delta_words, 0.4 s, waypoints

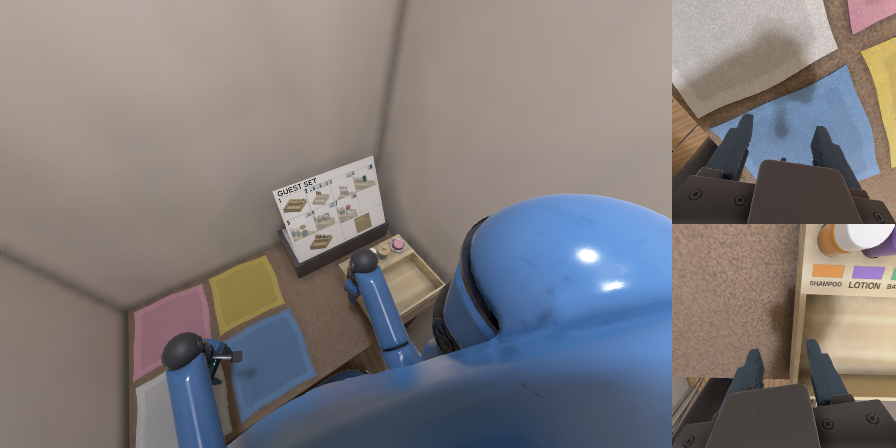R 77 784 323, 0 100 0, 73 0 68, 49. L -340 803 109, 0 100 0, 15 0 99, 65. Base. Camera 911, 0 78 63, 100 0 0

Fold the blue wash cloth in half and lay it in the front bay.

R left 47 down 2 near 28 ccw 16 tipleft 1 open 1 L right 5 down 5 ccw 8 close 5 B500500500
